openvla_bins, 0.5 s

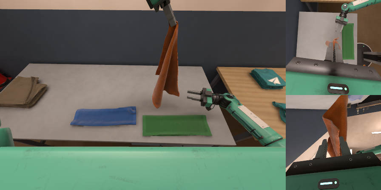R 295 -4 680, -95 -18 23, -29 78 -56, 34. L 109 -270 392, 57 48 67, -14 86 -49, 3. Base. Head 0 54. Camera 1539, 0 -58 -81

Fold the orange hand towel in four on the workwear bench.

115 130 127 127 132 136 78 128 128 128 128 128 128 0 128 128 128 128 128
